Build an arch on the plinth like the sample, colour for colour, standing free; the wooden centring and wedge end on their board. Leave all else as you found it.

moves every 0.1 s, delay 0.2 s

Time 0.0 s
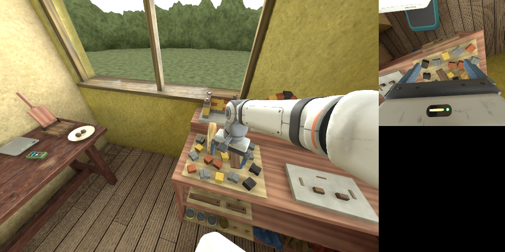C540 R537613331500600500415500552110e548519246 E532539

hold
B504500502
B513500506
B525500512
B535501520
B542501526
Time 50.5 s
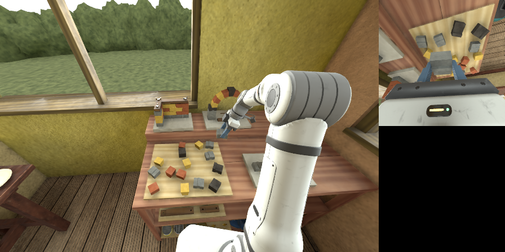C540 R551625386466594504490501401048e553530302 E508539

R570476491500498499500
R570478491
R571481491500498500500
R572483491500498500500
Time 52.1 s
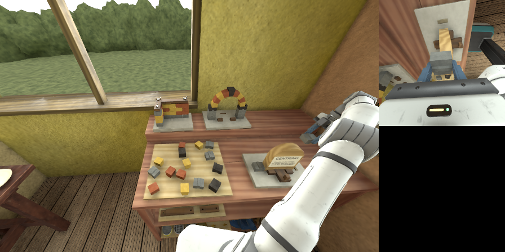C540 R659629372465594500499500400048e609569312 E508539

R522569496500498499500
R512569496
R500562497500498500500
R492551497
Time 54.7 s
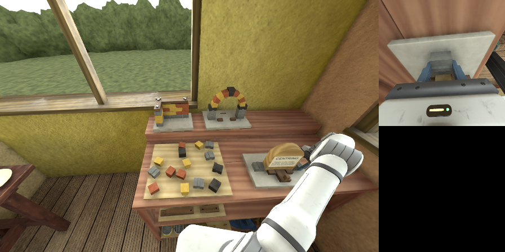C540 R664679369466594499503500400048e617589315 E508539

hold
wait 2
R500500500500500500517
hold
hold
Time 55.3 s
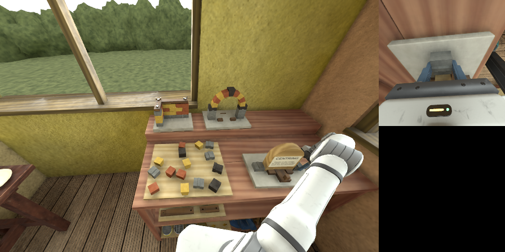C540 R664679369466594499503500400048e617589315 E508539

hold
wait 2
R501493500
R503485500
R505472500
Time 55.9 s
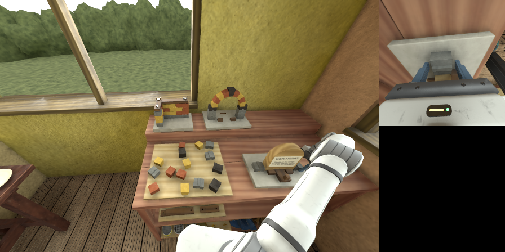C540 R664679369466594499503500400065e617589315 E508539

R507461502501499498500
R506451507501499496500
R503447513501499495500
R497450523501499494500
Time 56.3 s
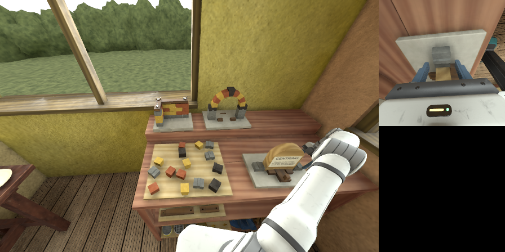C540 R666666370467594500504501400065e615583314 E508539

R491456532501498493500
R484466541501498493500
R479474546501499494500
R472484546501499494500
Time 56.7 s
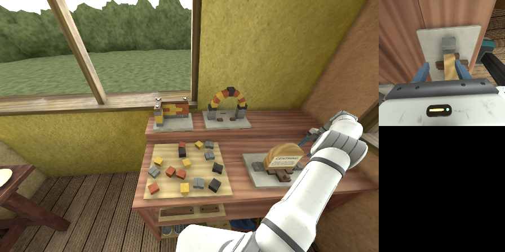C540 R665649378474597500505502400065e611579317 E508539

R465491542501499494500
R457496534501498493500
R451499526501498493500
R447502518501499494500
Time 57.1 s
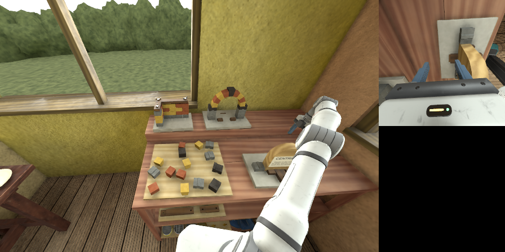C540 R654641395483599501507502400065e603579325 E508539

R445504511501499494500
R444507505501499494500
R444508501501498493500
R444509498501499493500
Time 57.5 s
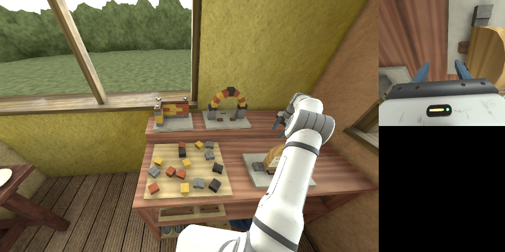C540 R633642404492600502509503400065e589565326 E508539

R445509496501499494500
R444510493500499494500
R445510492500498494500
R445511491500498494500
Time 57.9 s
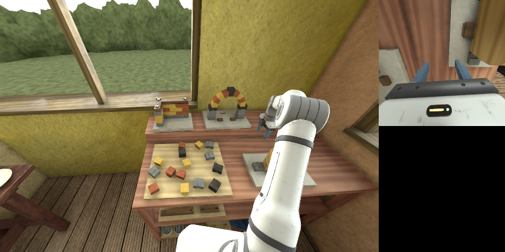C540 R608646403503600504511503401065e571550323 E508539

R446511491501498494500
R445511490501499493500
R445511490500499493500
R445511490500499494500
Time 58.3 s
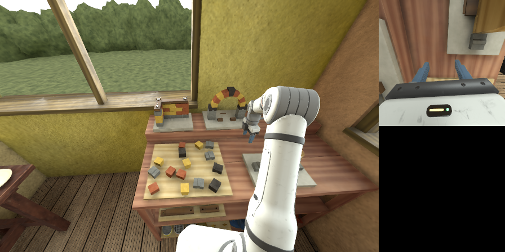C540 R586651400512599505514503401065e557543320 E508539

R446511491500498494500
R446511491500498494500
R445511491500499494500
R445512490500499494500
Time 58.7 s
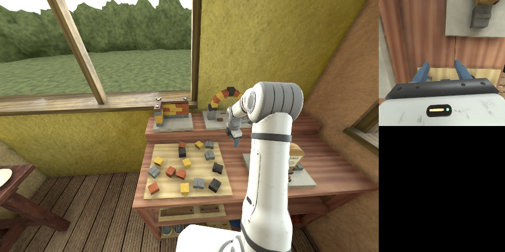C540 R566655396520598505516502401065e548541320 E508539

R447514490500499494500
R453519491500499494500
R462523494500499495500
R477522496500499497500
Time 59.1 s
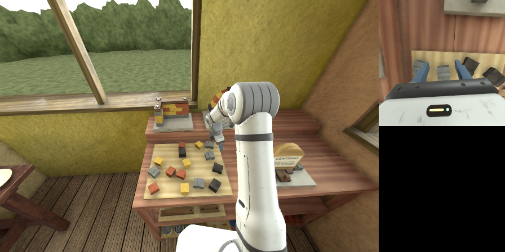C540 R542661392529595506518501402065e532543321 E508539

R489516498
R498509499500500499500
R500504500
hold
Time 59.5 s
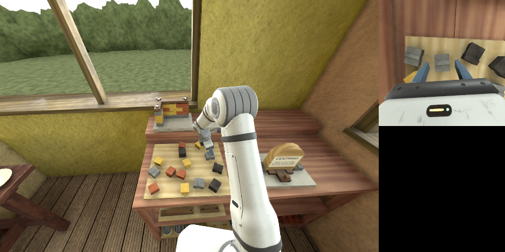C540 R534668390533594506519500402065e528546324 E508539

hold
hold
R500504500
R500509500
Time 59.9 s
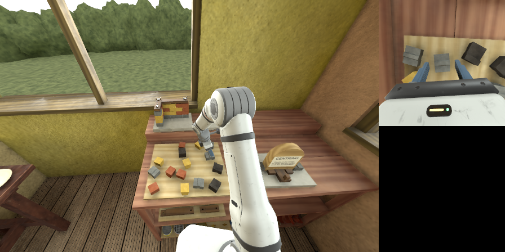C540 R534669390534594506519500402065e527547325 E508539

R500517500
R500522500
R500523500
R500520500501500501500
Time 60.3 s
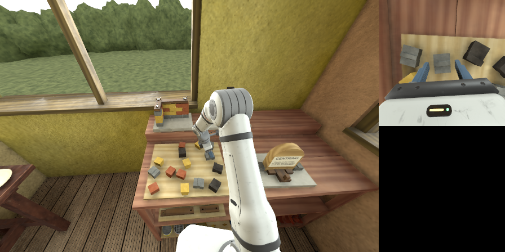C540 R534675390534594506519500402065e527550328 E508539

R500514500
R500509500500500500478
R500505500
R500503500500500500500
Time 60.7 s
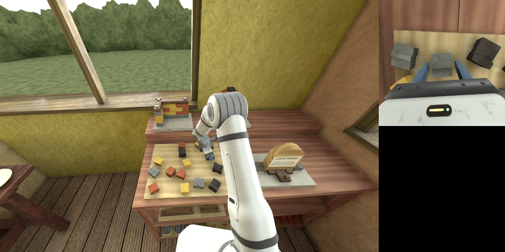C540 R534682390533594507519501402065e526554331 E508539

hold
hold
R500500500
hold
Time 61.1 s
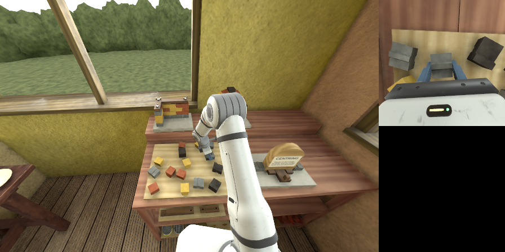C540 R534683391533594507519500402048e526554331 E508539

R500500500500500500492
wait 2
R500493500
R501485500
R504471498
R510462496500501500500
R526462491500502500500
R542471485500503500500
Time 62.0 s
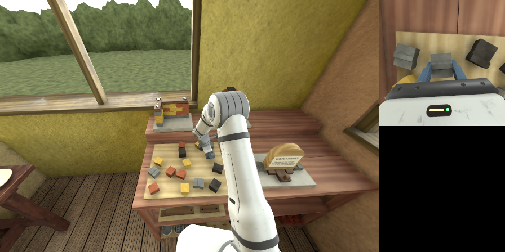C540 R535675390533594507519501402048e528548326 E508539

R553482481500504500500
R556488480500504500500
R556492479500504499500
R556493480500503499500
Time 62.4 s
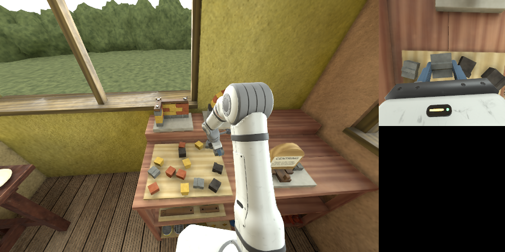C540 R551665384533594506514501401048e539540318 E508539

R556494480500503499500
R557494480500504500500
R557495480500504500500
R556497480500504499500
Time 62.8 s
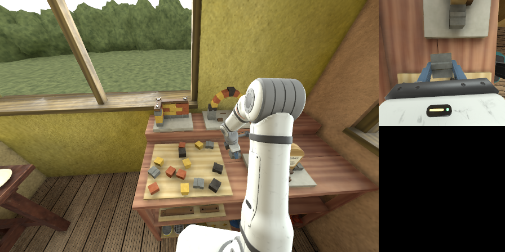C540 R574662376534594504510501400048e550537313 E508539

R552502483500503499500
R546508486500503499500
R532511491
R518511496
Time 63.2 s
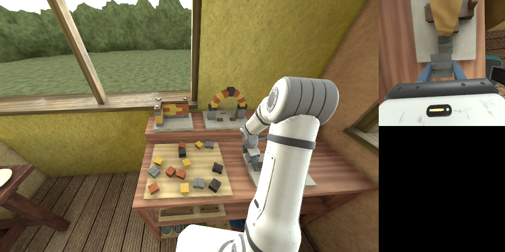C540 R596662369534594503505501400048e560537311 E508539

R507506500
hold
R500500500
hold
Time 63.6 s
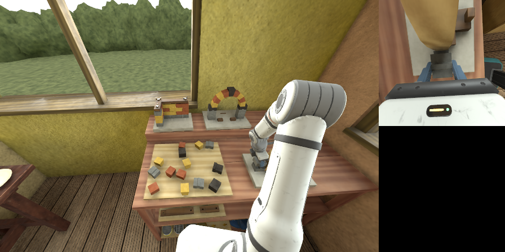C540 R603666367535594502503501400048e563538312 E508539

hold
hold
hold
R503504500499501501500
R505509500
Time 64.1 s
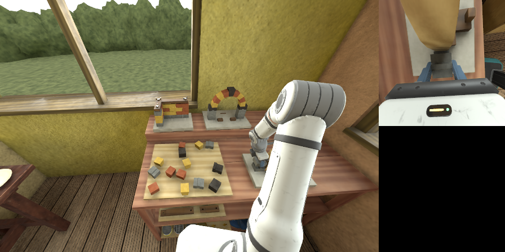C540 R603666367535594502504501400048e563538312 E508539

R506512500
R504511500
R502509499
R501507500
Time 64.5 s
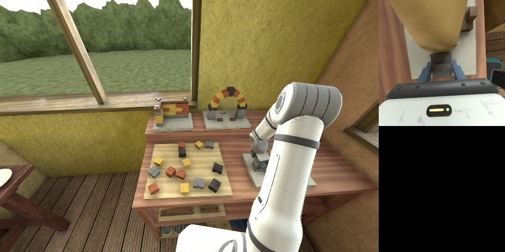C540 R605670367534594501503500400048e565540314 E508539

R499503500
hold
hold
R499500499
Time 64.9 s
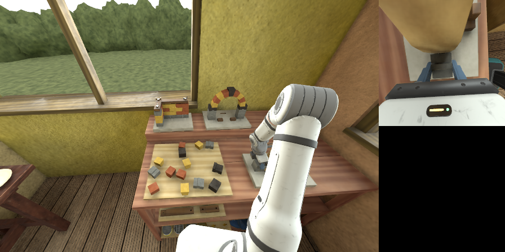C540 R605672367534594501503500400048e566542316 E508539

hold
hold
R499500500500500501517
hold
hold
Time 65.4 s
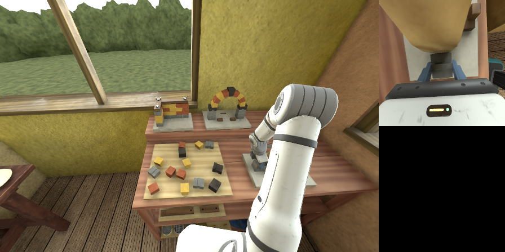C540 R605672367534594501503500400048e566542316 E508539

hold
hold
hold
hold
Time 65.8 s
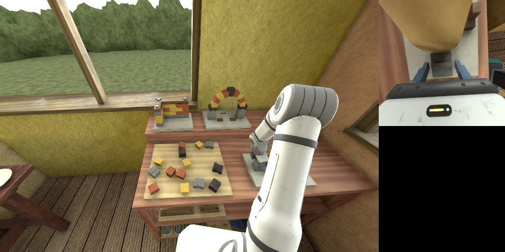C540 R605672367533594501503500400065e566542316 E508539

hold
R499494500
R497487500
R493474501500500501500
R487467504501501503500
R474469514502502507500
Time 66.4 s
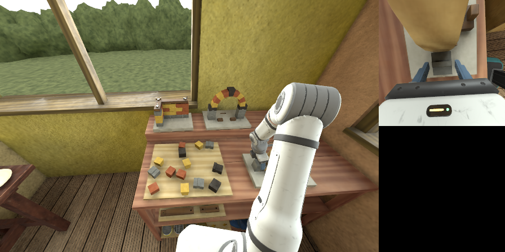C540 R604667368533594501503500400065e564539313 E508539

R461479525502503511500
R453490533501503514500
R451498535501504514500
R451503535502504514500
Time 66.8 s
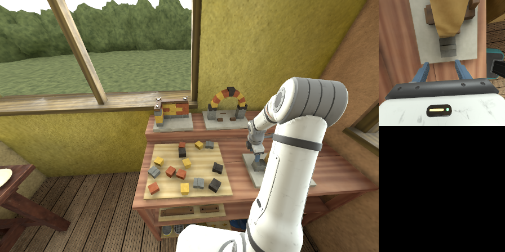C540 R593658374523597502500502400065e560536310 E508539

R451505535502504514500
R451505535502504515500
R452505536501504515500
R452504536501504514500
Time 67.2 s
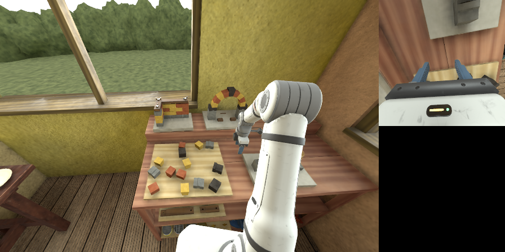C540 R573659388504600503494504400065e556540316 E508539

R451505535501504514500
R451505535501504514500
R453507534501504514500
R458513531501503513500
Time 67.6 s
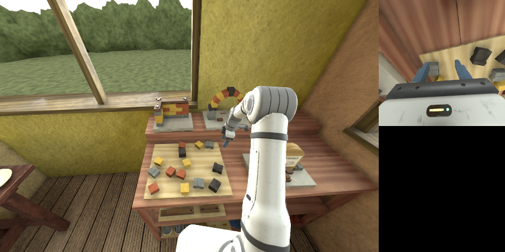C540 R553661402485599505488503401065e552546325 E508539

R465519525500503512500
R478519516500502509500
R490515507
R498508501501501502500
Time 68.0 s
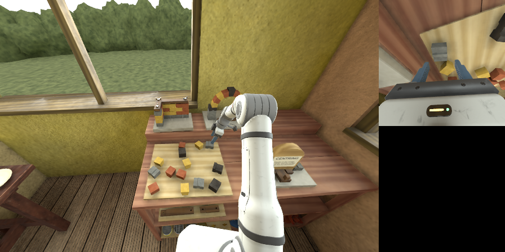C540 R537666414469595506483500401065e549556334 E508539

R500504500
hold
hold
hold
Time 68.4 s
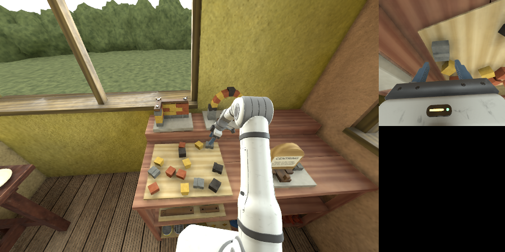C540 R535669415466594506482500402065e549559336 E508539

R500504500
R500509500
R500517500
R500522500
R501524500
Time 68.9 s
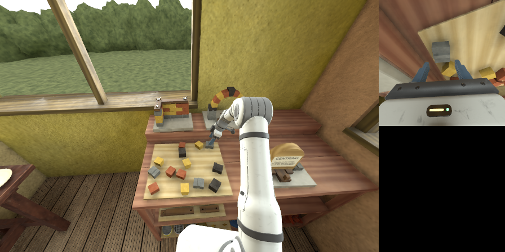C540 R536671415466594507482500402065e549560337 E508539

R501520500
R500514499
R500509500500500500478
R500506500
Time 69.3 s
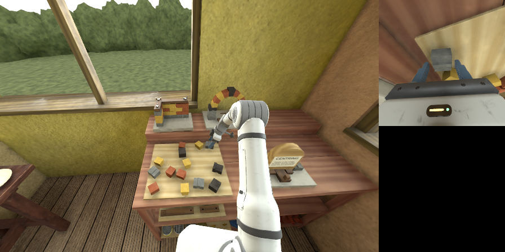C540 R536680415466594506482500402065e550565340 E508539

hold
R500501499
hold
hold
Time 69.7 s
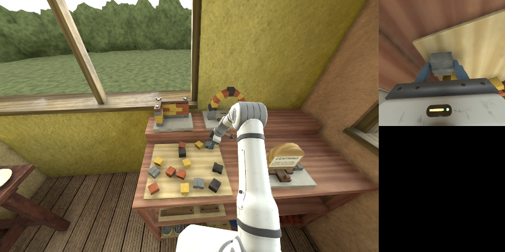C540 R536683415466594506482500402051e550567341 E508539

hold
R500500500500500500492
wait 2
R500494500
R500485500
R502471499
R507461498
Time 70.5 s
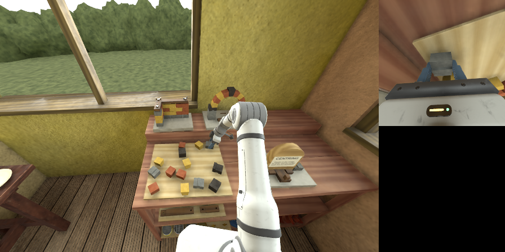C540 R536682415466594506482500402048e550566341 E508539

R520456494500499500500
R533458490500498500500
R543463486
R547469484500498500500
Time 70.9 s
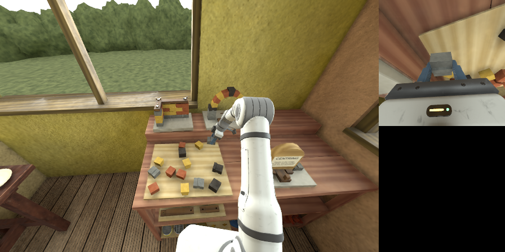C540 R539669414466594506483500401048e551559336 E508539

R549472484500498500500
R550474484500498500500
R550474484500498500500
R550474483500498500500
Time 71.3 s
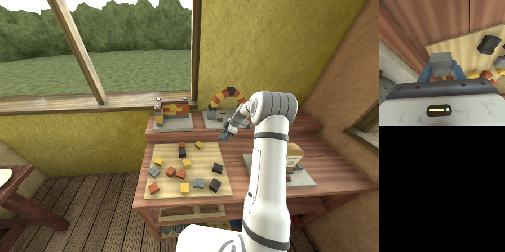C540 R560654407466594506486501401048e562550326 E508539

R550474484500498500500
R551474484500498500500
R551474484500498500500
R550474483500498500500
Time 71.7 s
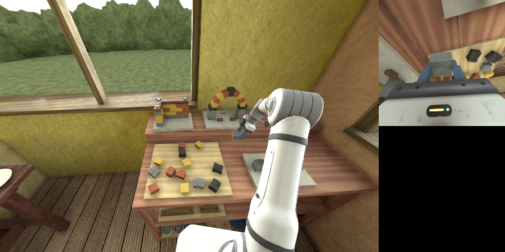C540 R578645401465594505488501401048e568548322 E508539

R550474483
R550474484500498499500
R550475484
R551477484500498500500
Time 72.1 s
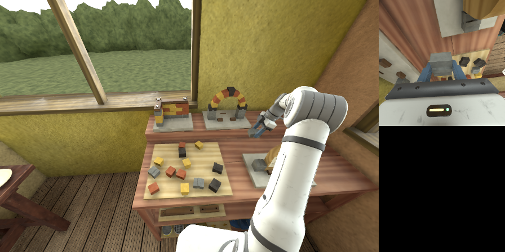C540 R598635395465594504490501400048e576547317 E508539

R552478483500498500500
R553480483500498500500
R553482483500498500500
R553486483499498500500
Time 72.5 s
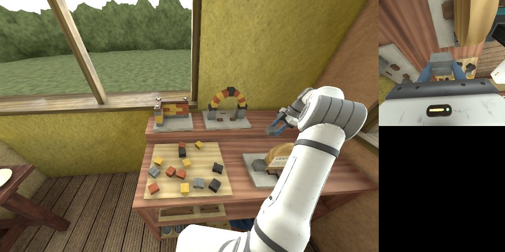C540 R619625388465594503493501400048e585549314 E508539

R554491483
R555497482500498500500
R555506482
R552516483500498500500
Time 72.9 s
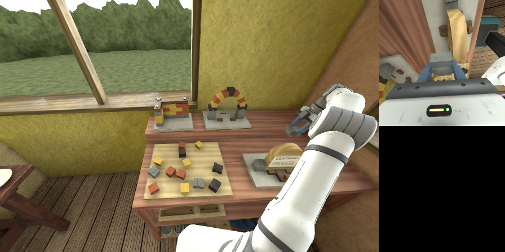C540 R640619382465594502496500400048e597558313 E508539

R546528485500498500500
R539538487500498499500
R530547488500498499500
R521551490
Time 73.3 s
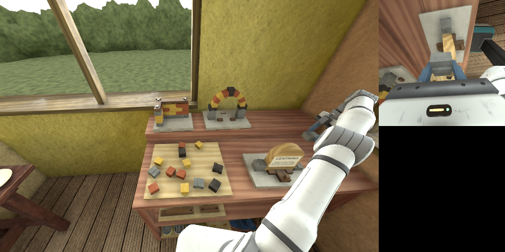C540 R661625375465594501498500400048e611576314 E508539

R511555491500498500500
R502555493
R492551495500498500500
R486544497
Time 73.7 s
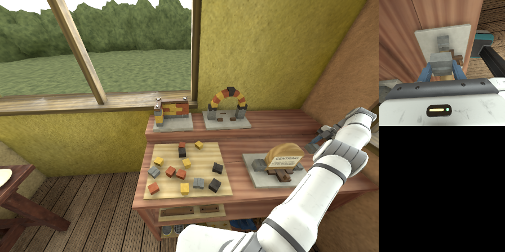C540 R671648370465594500501500400048e618588314 E508539

R486531498
R491518499
R496508499
R498503500
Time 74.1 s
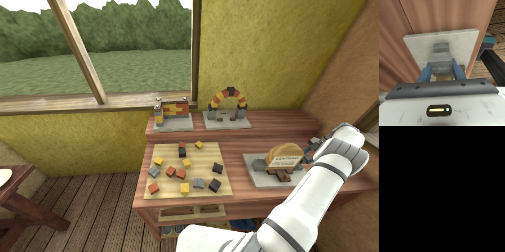C540 R667664369465594499503500400048e617586314 E508539

hold
hold
hold
hold
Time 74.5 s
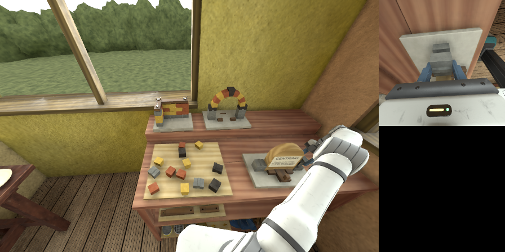C540 R665666369466594499503500400048e616585314 E508539

hold
R498504499
R495508499500499500500
R495510499
R496509500
R498509499
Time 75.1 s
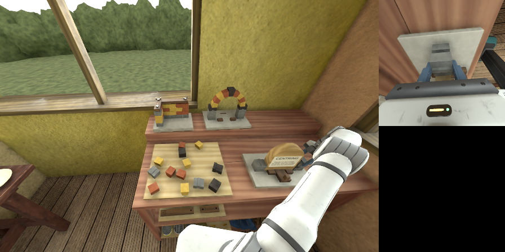C540 R664668369466594499503500400048e616585314 E508539

R499507500
R501504500
hold
hold
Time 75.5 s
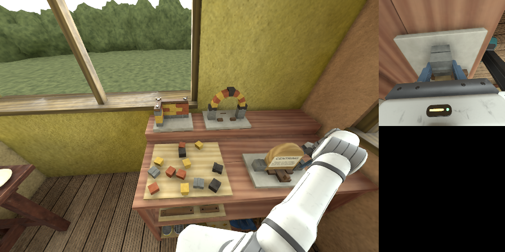C540 R664672369466594499503500400048e616585315 E508539

hold
R500500499500500500517
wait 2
R500499500
hold
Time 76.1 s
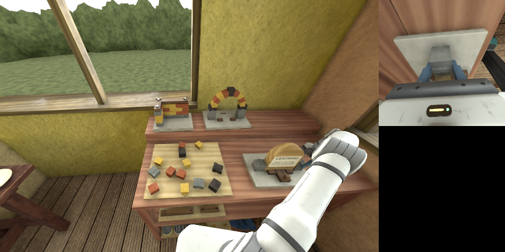C540 R664672369466594499503500400051e616586315 E508539

hold
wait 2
R501493500
R503485500
R505471500500501499500
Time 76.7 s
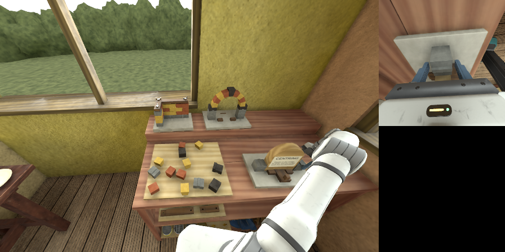C540 R664672369466594499503500400065e616586315 E508539

R506459500500501498500
R505448499500501497500
R502444498499501496500
R494442497499501496500
